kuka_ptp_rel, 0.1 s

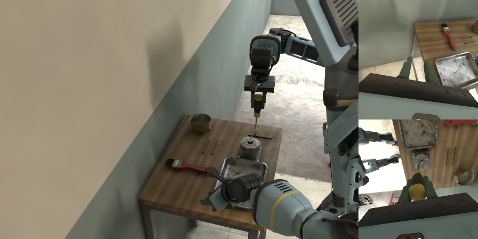R joints 106 30 -78 119 -81 101 -7, 358 -90 258, 1 0 -100, 99 12 1, 29. L joints 41 93 -40 128 -110 35 21, 438 367 179, 64 -30 -71, -42 -91 1, 31. Torso joints 495. Base. Camera 209 1133 1053, 30 -76 -57, -94 -33 -7

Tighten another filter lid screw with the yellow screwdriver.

R: PTP_REL {A1 1.28, A2 0.58, A3 -1.62, A4 -0.34, A5 0.56, A6 -1.36, A7 -12.02}
R: GRIP(0.8)
L: PTP_REL {A1 -0.07, A2 -0.04, A3 -0.07, A4 -0.06, A5 -0.03, A6 -0.05, A7 -0.03}
